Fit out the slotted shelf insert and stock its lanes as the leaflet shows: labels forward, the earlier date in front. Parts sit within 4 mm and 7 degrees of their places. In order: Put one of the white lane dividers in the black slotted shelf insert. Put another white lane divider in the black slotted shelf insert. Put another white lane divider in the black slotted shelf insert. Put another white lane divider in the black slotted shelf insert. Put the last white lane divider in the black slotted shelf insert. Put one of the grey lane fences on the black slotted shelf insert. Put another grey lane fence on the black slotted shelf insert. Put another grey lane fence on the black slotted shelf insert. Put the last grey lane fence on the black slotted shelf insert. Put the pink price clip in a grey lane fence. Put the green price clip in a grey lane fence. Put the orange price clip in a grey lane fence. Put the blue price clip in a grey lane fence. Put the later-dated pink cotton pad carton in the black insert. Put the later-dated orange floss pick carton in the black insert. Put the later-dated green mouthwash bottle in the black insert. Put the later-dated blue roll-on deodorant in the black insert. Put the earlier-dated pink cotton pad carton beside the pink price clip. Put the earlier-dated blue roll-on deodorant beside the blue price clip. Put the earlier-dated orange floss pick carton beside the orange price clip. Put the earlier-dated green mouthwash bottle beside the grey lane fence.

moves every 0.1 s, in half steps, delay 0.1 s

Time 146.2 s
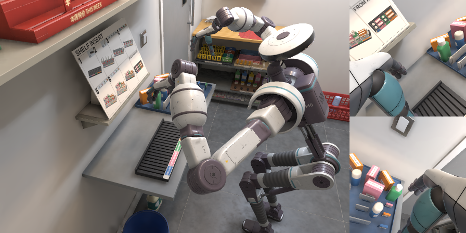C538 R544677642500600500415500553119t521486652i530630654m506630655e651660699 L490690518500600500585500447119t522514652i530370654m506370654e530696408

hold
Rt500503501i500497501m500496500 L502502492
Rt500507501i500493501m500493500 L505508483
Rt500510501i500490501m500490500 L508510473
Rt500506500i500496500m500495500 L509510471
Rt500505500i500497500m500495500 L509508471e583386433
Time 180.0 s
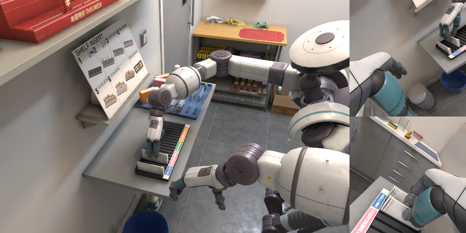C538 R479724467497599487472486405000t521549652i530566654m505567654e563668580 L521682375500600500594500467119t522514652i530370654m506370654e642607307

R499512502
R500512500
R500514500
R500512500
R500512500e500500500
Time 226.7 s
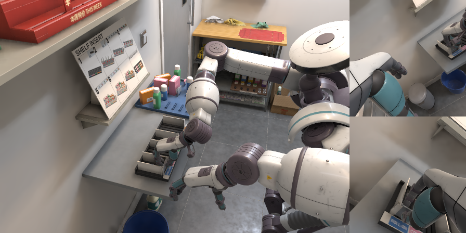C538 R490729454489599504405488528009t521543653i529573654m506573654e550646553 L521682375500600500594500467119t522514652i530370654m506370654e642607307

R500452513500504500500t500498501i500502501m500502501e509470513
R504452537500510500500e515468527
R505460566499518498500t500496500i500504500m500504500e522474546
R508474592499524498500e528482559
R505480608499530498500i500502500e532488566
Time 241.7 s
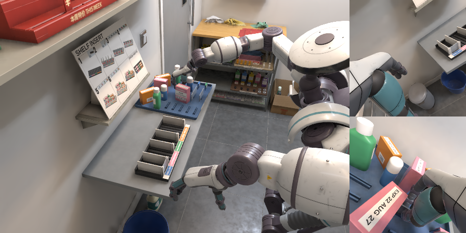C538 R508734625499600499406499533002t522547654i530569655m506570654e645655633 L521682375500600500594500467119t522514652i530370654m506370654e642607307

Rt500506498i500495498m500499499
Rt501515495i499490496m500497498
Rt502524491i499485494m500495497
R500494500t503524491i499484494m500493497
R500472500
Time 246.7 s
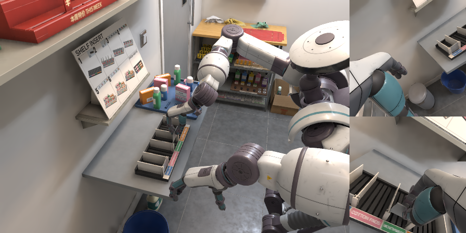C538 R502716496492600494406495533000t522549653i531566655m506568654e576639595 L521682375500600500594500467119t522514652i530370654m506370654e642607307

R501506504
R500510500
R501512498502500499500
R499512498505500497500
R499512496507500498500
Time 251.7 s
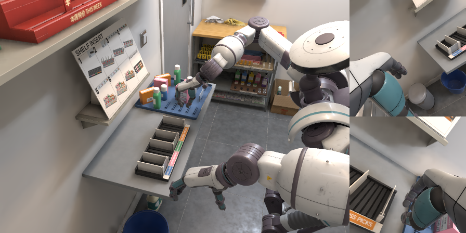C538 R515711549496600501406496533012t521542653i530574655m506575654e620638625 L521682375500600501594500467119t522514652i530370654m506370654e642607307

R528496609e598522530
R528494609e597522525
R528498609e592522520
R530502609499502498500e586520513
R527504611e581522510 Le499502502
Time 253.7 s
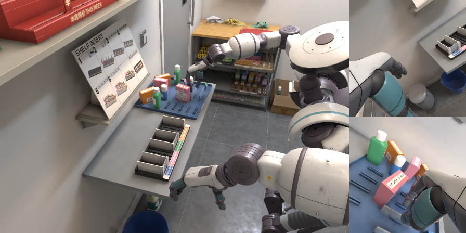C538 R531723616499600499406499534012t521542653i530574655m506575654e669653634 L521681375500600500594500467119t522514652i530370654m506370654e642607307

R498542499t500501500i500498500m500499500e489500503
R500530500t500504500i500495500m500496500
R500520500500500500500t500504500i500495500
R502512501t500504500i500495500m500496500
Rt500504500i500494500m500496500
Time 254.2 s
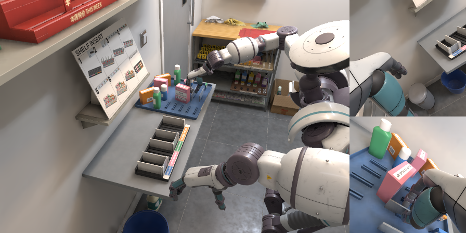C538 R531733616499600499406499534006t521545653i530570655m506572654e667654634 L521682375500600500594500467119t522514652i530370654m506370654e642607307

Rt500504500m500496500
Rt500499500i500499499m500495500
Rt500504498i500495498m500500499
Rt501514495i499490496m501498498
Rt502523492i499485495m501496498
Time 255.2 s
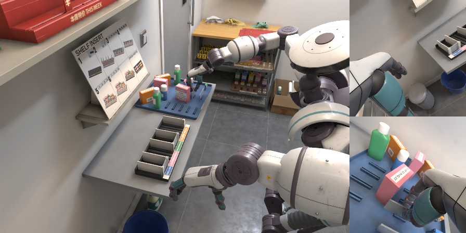C538 R531727616499600499406499534000t521549653i530565655m506567654e668653634 L521682375500600500594500467119t522514652i530370654m506370654e642607307

R509422457
R513442429e501480498
R518468407498498499500
R516486392
R509496386498498499500
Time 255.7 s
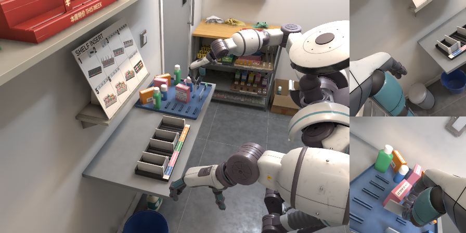C538 R534711604498600499406499534000t521549653i530566655m506568654e670650634 L521682375500600500594500467119t522514652i530370654m506370654e642607307

R497500386498498499500e449482501
R486500389498498499500e432472498
R473500389498498499500e412470494
R466500391498498499500e399472488
R457498393498496499500e392470484
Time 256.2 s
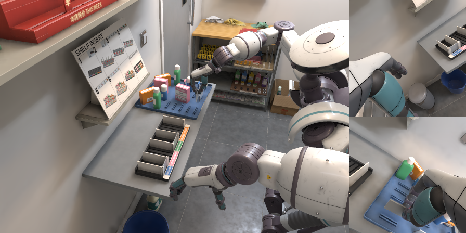C538 R534710576498600498405499532000t521549653i530566655m506568654e656645634 L521682375500600500594500467119t522514652i530370654m506370654e642607307

R452498396e391472482
R450500397498498501500e385472472
R450502397496498501500e387476466
R450498397e387478460
R450500397498498501500e390482456
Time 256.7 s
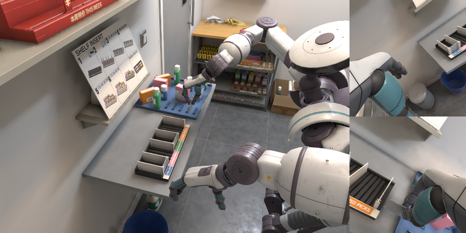C538 R522710549498600496405500530000t521549653i530566655m506568654e628638627 L521681375500600500594500467119t522514652i530370654m506370654e642607307

R452500398e392486451
R451500400498498501500e394488443
R459508414
R470522439
R486526469
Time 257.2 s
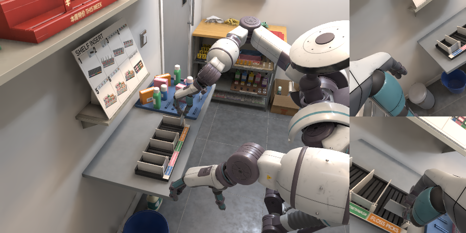C538 R511711524498600494404500529000t521549653i530566655m506568654e601635614 L521682375500600500594500467119t522514652i530370654m506370654e642607307

R495516490
hold
hold
hold
hold
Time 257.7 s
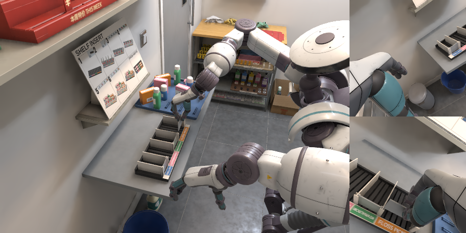C538 R509714520498600494404500529000t521549653i530566655m506568654e597637612 L521681375500600500594500467119t522514652i530370654m506370654e642607307

R500502500501504504500
R502504501500506508500
R502508499
R502512499499502504500
R500512500500502500500
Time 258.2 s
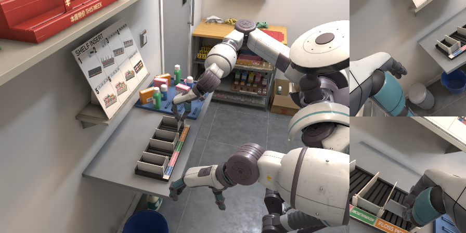C538 R509715520494600494405496531000t521549653i530566655m506568654e597638612 L521682375500600500594500467119t522514652i530370654m506370654e642607307

R501508504e500500500
R500504508e504494501
R502506507
R503510503
R500510500502500501500
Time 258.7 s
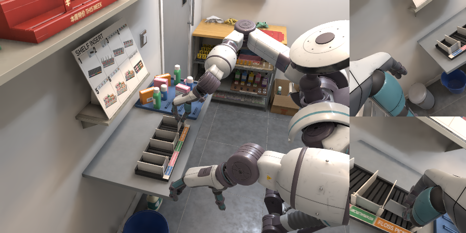C538 R509717520494600494405497532000t521549653i530566655m506568654e597639612 L521682375500600500594500467119t522514652i530370654m506370654e642607307

R499512498504500499500
R497512495504500499500
R499512496504500499500
R499512496505500497500
R499512498
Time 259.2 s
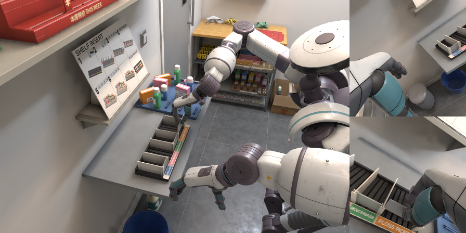C538 R509720520494600497405496532000t521549653i530566655m506568654e595640611 L521682375500600500594500467119t522514652i530370654m506370654e642607307

R499512498502500499500
R500514500
R500512500
R500512500
R500512500
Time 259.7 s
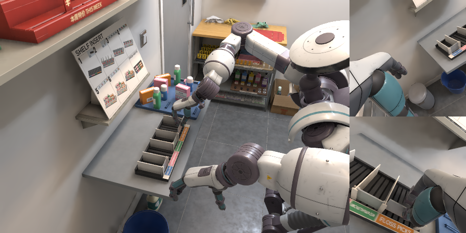C538 R509723520496600499405496532000t521549653i530566655m506568654e593641610 L521682375500600500594500467119t522514652i530370654m506370654e642607307

R501512498
R500512500e497500497
R500512500
R500512500
R500512500
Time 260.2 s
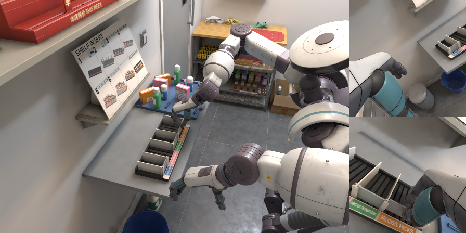C538 R509726520496600499405496532000t521549653i530566655m506568654e592642610 L521682375500600500594500467119t522514652i530370654m506370654e642607307

R500512500
R500512500
R501510498
hold
hold
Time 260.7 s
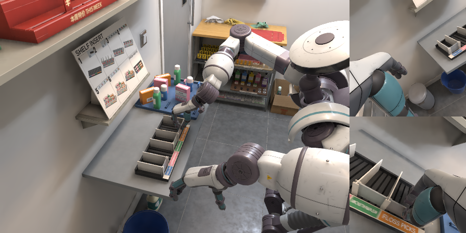C538 R509729520496600499405496532000t521549653i530566655m506568654e592644610 L521681375500600500594500467119t522514652i530370654m506370654e642607307

hold
R500500500t502514495i500490496m500496498
R500498500t501503499i500498499m500499499
Rt500499500i500501500m500501500
hold
Rt500499500m500501500
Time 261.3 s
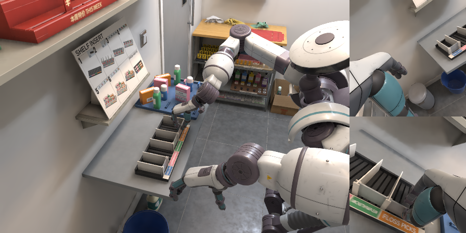C538 R509729519496600499405496532001t521547653i530568655m506569654e591644610 L521682375500600500594500467119t522514652i530370654m506370654e642607307

Ri500501500m500501500
Rt500497500i500503500m500504500
Rt500495500i500507499m500505500
hold
Rt500498500i500504500
R500488500
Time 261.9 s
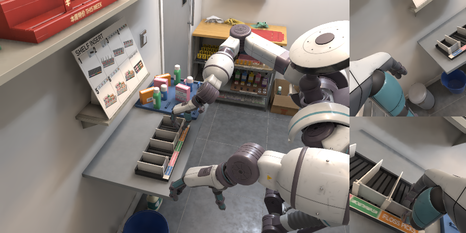C538 R509729519496600499405496532012t521542653i530574654m506574654e592644610 L521682375500600500594500467119t522514652i530370654m506370654e642607307

R500468500
R505452512i500499500e522470511
R513452533e541468523
R526460560e564478536
R535470586e591488553
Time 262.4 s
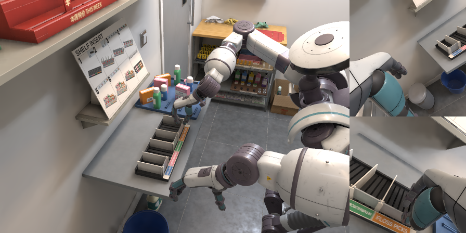C538 R510720523495600499405496532012t521542653i530574654m506575654e595640612 L521682375500600501594500467119t522514652i530370654m506370654e642608307

R541484600499502498500e604498557
R542482605
R542484605
R542484603501500498500e614510543
R542490605e609512533
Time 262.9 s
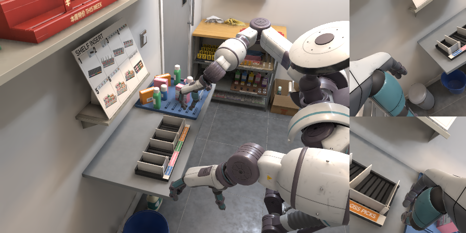C538 R520715549496600498406497533012t521542653i530574654m506575654e621640625 L521682375500600501594500467119t522514652i530370654m506370654e642608307

R540492604501500498500e610514529
R541500606e606522522
R539500606501502498500e605524519
R540506604e598528513
R540508604e596526508
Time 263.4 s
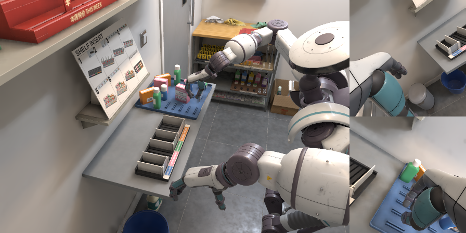C538 R530714575497600499406498533012t521542653i530574654m506575654e649644633 L521681375500600501594500467119t522514652i530370654m506370654e642608307

R540514604501500498500
R539512606
R540514602501500498500
R538514603501502498500
R533520585
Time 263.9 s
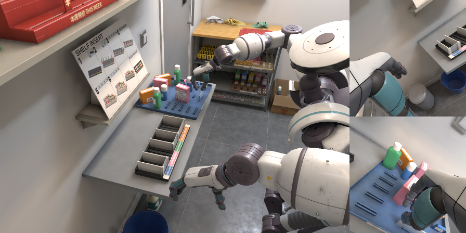C538 R539717601498600499406499533012t521542653i530574654m506575654e672652634 L521682375500600501594500467119t522514652i530370654m506370654e642607307

R522532559
R510530530
hold
R500504500
hold
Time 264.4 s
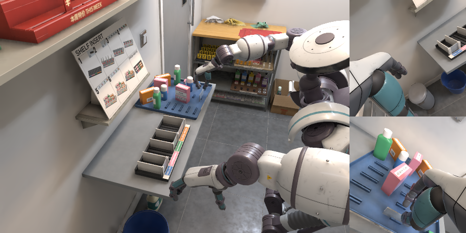C538 R543722612499600499406499534012t521542653i530574654m506575654e680656633 L521682375500600500594500467119t522514652i530370654m506370654e642607307

hold
R500520500
R500540500
R500550500
R500542500t500501500i500499500m500499500e493500502
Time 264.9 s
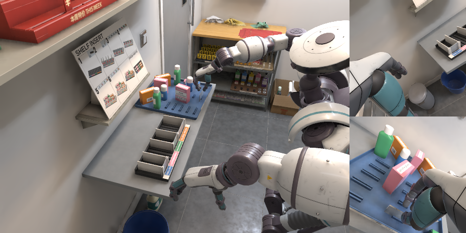C538 R543727612499600499406499534012t521542653i530574654m506575654e680656633 L521682375500600500594500467119t522514652i530370654m506370654e642607307

R500530500t500504500i500495500m500496500e493498502
R500520500t500504500e496498501
R500512500t500504500i500495500m500496500
Rt500504500i500495500m500496500
Rt500504500i500495500m500496500
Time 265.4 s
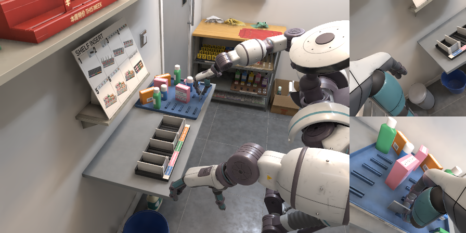C538 R543733612499600499406499534003t521546653i530569655m506570654e678656634 L521682375500600500594500467119t522514652i530370654m506370654e642607307

Rt500499500i500499500m500496500
Rt501504499i500496499m500499500
Rt502514495i499491496m500498498
Rt503523492i499486494m501496497
R500488500t503524491i499485494m501494497
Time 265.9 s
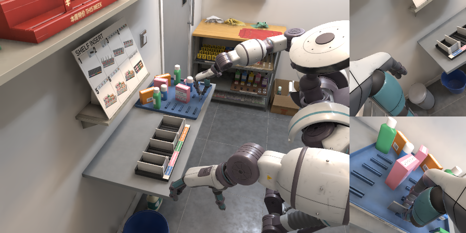C538 R543733612499600499406499534000t521548653i530566655m505568654e678656634 L521682375500600500594500467119t522514652i530370654m506370654e642607307

R500466500
R500454479t502522491i499484493m500493497
R499462441
R499474408
R497482393502498499500e458484502
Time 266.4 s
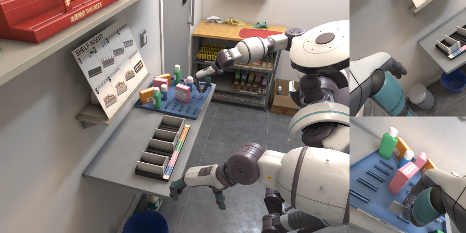C538 R543726605499600499406499534000t521549653i528566655m506568654e678656634 L521681375500600500594500467119t522514652i530370654m506370654e642607307

R496486390e447478503
R492488387e434476505
R490488388501498498500e424472502
R484488388e410470500
R476488392e399466495
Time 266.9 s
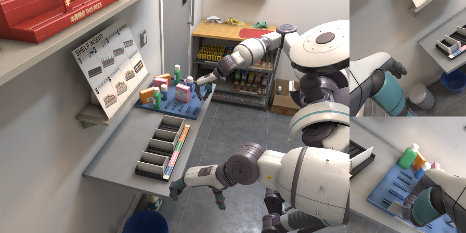C538 R542722577499600501406499533000t521549653i528566655m505568654e664651634 L521681375500600500594500467119t522514652i530370654m506370654e642607307

R468488392500498500500
R463488395501498498500
R458486395501498498500e371468471
R454488398501498498500e371468465
R449488399e373468457
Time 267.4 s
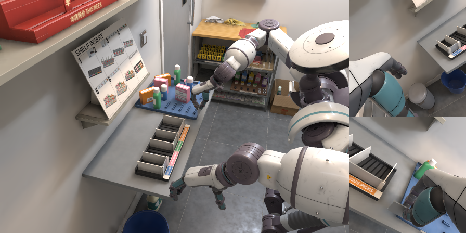C538 R534719551500600501405500532000t521549653i528566655m505568654e636643630 L521681375500600500594500467119t522514652i530370654m506370654e642607307

R447488400502498501500e377474452
R446486402502498501500e381474445
R447488400e383478437
R446486402500498500500e389482431
R449490401e396486429
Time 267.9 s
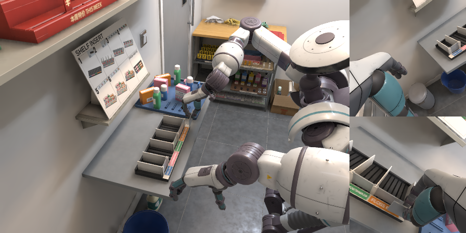C538 R521716525500600502405500531000t521549653i528566655m505568654e605636617 L521681375500600500594500467119t522514652i530370654m506370654e642607307

R448488403502498501500e402484424
R449488401e405486419
R447486400e412486417
R447486400499498502500e419490415
R449490401500498500500e424492412
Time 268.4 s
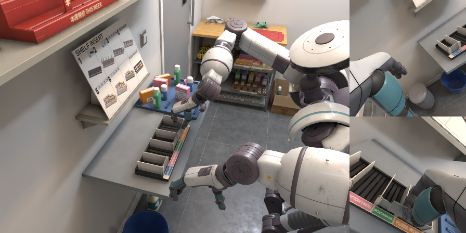C538 R508713500501600503404500530000t521549653i528566655m505568654e580632597 L521681375500600500594500467119t522514652i530370654m506370654e642607307

R448488403502498501500e429492410
R448488403502498501500e435498411
R457496416e448500424
R472516441
R484520470
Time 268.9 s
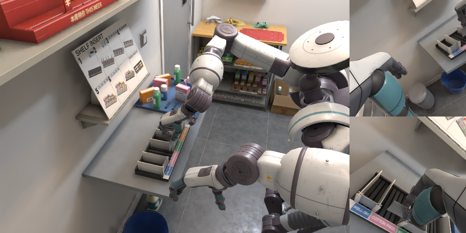C538 R497712477501600504404500528000t521549653i528566655m505568654e563631575 L521682375500600500594500467119t522514652i530370654m506370654e642607307

R494516492
hold
hold
hold
R501500498499500502500
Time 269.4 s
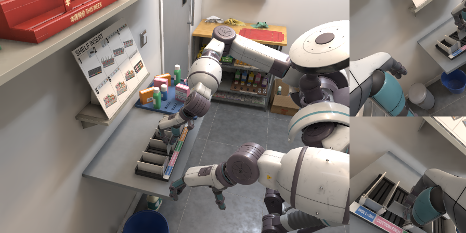C538 R496714475501600504404500528000t521549653i528566655m505568654e561633571 L521681375500600500594500467119t522514652i530370654m506370654e642607307

R502502499502502509500
R502506499504506514500
R502510501
R502512501
R500512500
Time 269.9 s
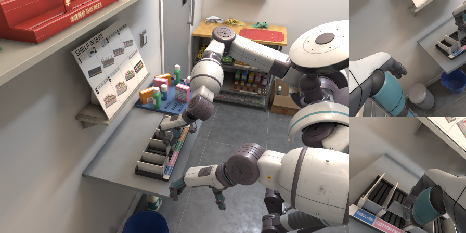C538 R496716475494600506405493531000t521549653i528566655m505568654e560633570 L521681375500600500594500467119t522514652i530370654m506370654e642607307

R499508496t502521492
R497502491
R497504491
R500508494
R500512500499500502500e499502498
